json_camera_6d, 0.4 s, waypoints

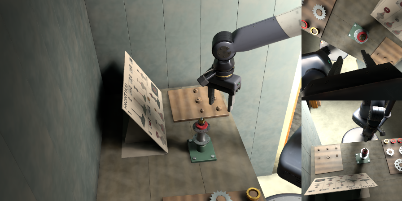R 238 12 1067, 9 78 62, -78 -33 53, 60. Camera 1727, -9 -78 -62
{"arm": {"position": [0.238, 0.012, 1.067], "rotation": [-0.615, 0.535, -0.579, -0.783, -0.328, 0.529], "gripper": 0.060}}

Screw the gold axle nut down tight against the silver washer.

{"arm": {"position": [0.265, 0.010, 1.058], "rotation": [-0.615, 0.537, -0.578, -0.783, -0.325, 0.531], "gripper": 0.060}}
